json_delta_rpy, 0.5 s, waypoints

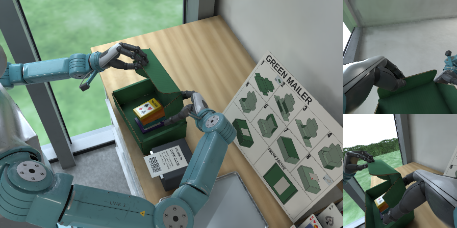R 534 -117 981, -40 68 -61, 87 50 0, 96, tips 16 -10 124, 22 103 125, 4 103 126. L 524 30 1060, 58 -78 -23, -30 5 -95, 0, tips 16 -43 124, 21 -55 125, 5 -55 126. Base. Camera 70 -698 1908, 38 49 -79, 79 -62 -1

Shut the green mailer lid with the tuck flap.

{"right": {"position": {"x": -3.7, "y": 0.0, "z": -0.4}, "rotation": {"roll": 0.0, "pitch": 0.1, "yaw": 0.0}, "thumb": {"thumb_x": 0.1, "thumb_y": 0.0, "thumb_z": 0.0}, "index": {"index_x": -0.3, "index_y": -1.2, "index_z": 0.4}, "middle": {"middle_x": 0.1, "middle_y": -0.1, "middle_z": -0.1}}, "left": {"position": {"x": -2.6, "y": -0.3, "z": -26.7}, "rotation": {"roll": 0.8, "pitch": 4.0, "yaw": 0.0}, "thumb": {"thumb_x": -0.8, "thumb_y": -8.7, "thumb_z": -3.6}, "index": {"index_x": -0.7, "index_y": 8.8, "index_z": -3.2}, "middle": {"middle_x": -0.4, "middle_y": 5.4, "middle_z": -2.2}}, "base": {"forward": 0.0, "left": 0.1, "turn_left": 0.0}}
